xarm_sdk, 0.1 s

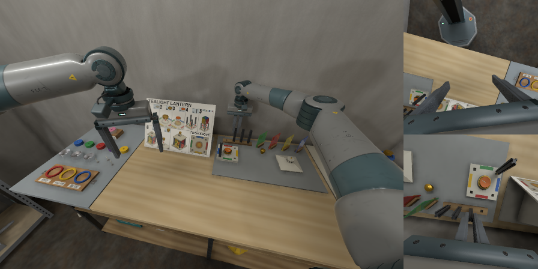R 765 -363 105, 0 0 -100, 39 92 0, 13. L 510 116 281, 0 0 -100, 0 100 0, 128. Base. Camera 141 -19 612, 77 -16 -62, -21 -98 0
right.set_servo_cartesian([765.5, -363.0, 105.3, -179.8, -0.1, 157.0])
right.set_gripper_position(86)
left.set_servo_cartesian([509.8, 115.5, 281.4, 179.9, -0.1, -179.9])
left.set_gripper_position(850)
base.move(0.0, 0.0, 0.0)

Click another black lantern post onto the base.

right.set_servo_cartesian([763.7, -362.5, 121.6, -179.9, -0.1, 157.0])
right.set_gripper_position(0)
left.set_servo_cartesian([509.8, 115.4, 281.4, 179.9, -0.1, -179.9])
base.move(0.0, 0.1, 0.0)
